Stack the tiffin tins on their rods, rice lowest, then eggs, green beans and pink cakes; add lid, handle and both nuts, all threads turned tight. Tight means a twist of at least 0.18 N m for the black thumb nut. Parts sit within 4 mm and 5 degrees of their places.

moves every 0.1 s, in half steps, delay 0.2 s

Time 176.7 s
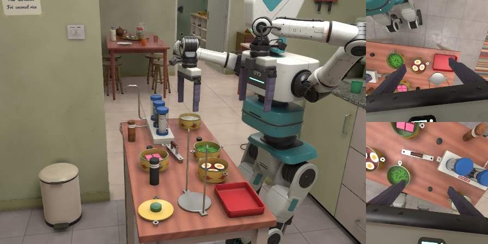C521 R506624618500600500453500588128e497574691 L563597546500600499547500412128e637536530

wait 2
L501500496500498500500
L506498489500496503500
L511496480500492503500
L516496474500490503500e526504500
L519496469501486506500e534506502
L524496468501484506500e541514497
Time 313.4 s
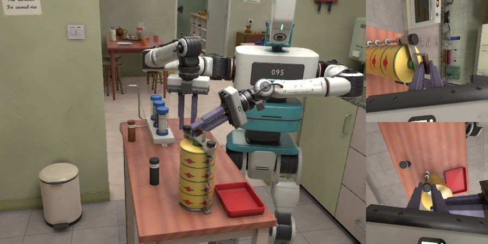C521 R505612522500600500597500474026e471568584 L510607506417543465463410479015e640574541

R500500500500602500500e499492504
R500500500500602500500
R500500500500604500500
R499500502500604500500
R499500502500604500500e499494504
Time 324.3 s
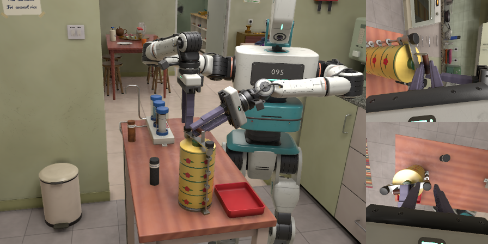C521 R505607522500600500477500597040e472562586 L510607506417543465462410480015e640574541

R443448472e519462495 L532484511
R435450469e523462490 L543476517
R438454468e527464486 L546472519500500500530
R450464475e525474484 L551466520
R465474482 L554456523
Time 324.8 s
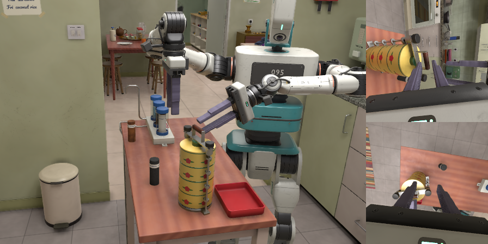C521 R493594516501600501477500597060e477554584 L516604509417543465462410479030e647573540

R480486489 L555446524
L554442526
L544452522
L530468514
L513482506
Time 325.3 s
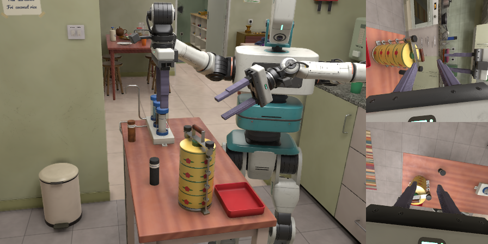C521 R485587512501600500476500597060e481550580 L532590516417543465463410479060e662565541

L504496501
hold
hold
L500500500
hold
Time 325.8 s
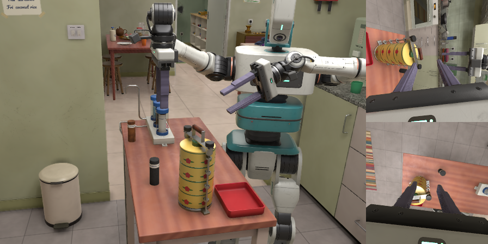C521 R485588512500600500477500597060e481550581 L535586517417543465462410479060e666562542

hold
hold
hold
hold
hold
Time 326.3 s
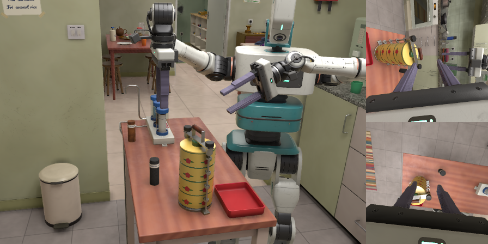C521 R485588512500600500477500597060e481550581 L535586517417543465462410479060e666562542

done
